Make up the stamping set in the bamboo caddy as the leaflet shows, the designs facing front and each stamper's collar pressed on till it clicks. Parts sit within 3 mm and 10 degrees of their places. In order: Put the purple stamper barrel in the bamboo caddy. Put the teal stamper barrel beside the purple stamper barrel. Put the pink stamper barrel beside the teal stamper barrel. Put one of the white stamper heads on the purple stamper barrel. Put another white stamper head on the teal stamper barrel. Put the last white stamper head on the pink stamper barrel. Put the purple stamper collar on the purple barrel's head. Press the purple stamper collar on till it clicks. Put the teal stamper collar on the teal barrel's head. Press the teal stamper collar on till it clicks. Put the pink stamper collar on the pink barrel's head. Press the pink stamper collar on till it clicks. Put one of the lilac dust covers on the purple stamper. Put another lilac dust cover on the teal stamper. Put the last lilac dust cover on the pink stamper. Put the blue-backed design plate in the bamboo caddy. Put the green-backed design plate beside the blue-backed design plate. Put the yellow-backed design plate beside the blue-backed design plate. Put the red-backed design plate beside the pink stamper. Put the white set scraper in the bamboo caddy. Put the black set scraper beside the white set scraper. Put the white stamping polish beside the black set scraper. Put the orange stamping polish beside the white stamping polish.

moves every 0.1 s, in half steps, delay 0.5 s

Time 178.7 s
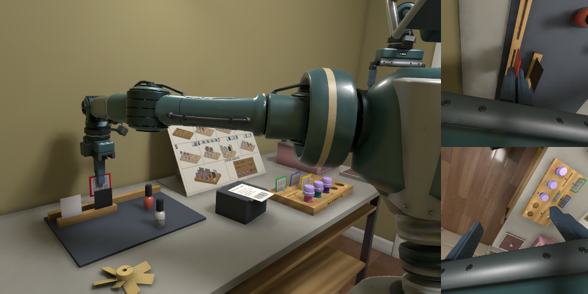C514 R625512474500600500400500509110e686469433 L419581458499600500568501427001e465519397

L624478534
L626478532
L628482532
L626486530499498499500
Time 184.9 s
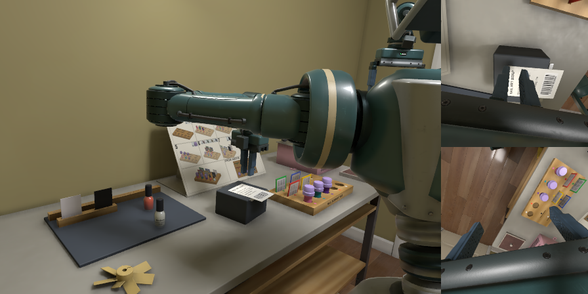C514 R625512474500600500400500509110e686470432 L518576470501600500571500429017e468519413

L375504458
L377504459499502501500
L375502458e508500456
L375504458e507504463
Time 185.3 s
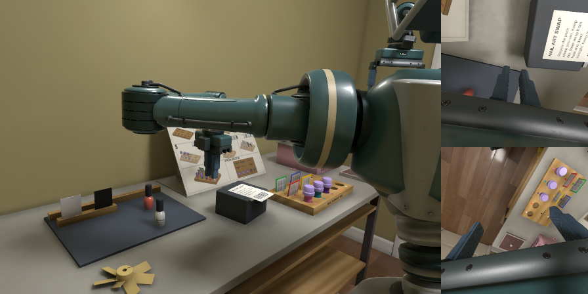C514 R625512474500600500400500509110e686470432 L490576461501600500570500429017e465519389

L375504458e505504477
L377504459e501502493
L377504459500502503500e499500504
L377504459e496500516
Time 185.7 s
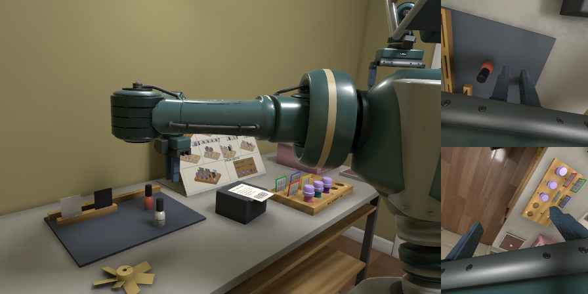C514 R625512474500600500400500509110e686470433 L466577452501600500570499428017e465519378

L383504462500502500500e495498528
L391504464e494498541
L411506472e494498544
L440508485e499502540
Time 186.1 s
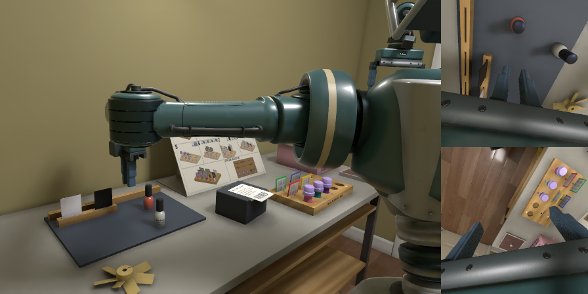C514 R625512474500600500400500509110e686470432 L434578441500600500569500428017e466520373

L467506494
hold
hold
hold
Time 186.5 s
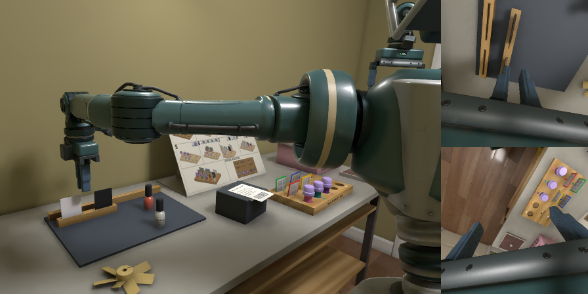C514 R625512474500600500400500509110e686470432 L411579433501600500569499427017e465519381

L500520503
L500538503
L500542503
L500538503
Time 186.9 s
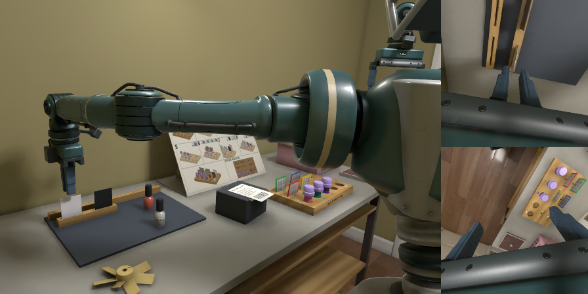C514 R625512474500600500400500509110e686470432 L407580432500600500568500427017e465520385

L501524501
L500510500501500501483
L500502500
hold
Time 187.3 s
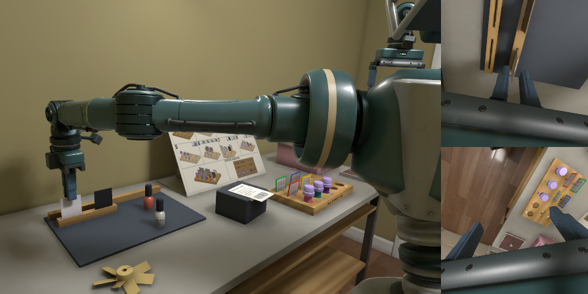C514 R625512474500600500400500509110e686470432 L407586432500600500569500427017e465520386

hold
hold
hold
L500496500
